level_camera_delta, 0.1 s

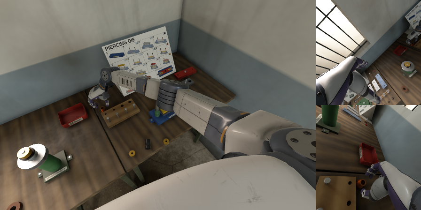R -314 610 457, 0 100 -1, -100 0 -9, 40, tips 15 19 124, 24 74 125, 6 74 125, -10 40 66, -22 39 60. L -595 132 -3, 0 100 0, 41 0 -91, 96, tips 15 12 123, 21 -106 124, 4 -106 125, -13 -107 122, -28 -104 102. Base. Head -24 53. Camera 1512, 0 80 60, 100 0 0

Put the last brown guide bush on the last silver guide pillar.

R500507500500500500496t500503500i500497500m500497500r500500500l500500500 L499500500 B500500500
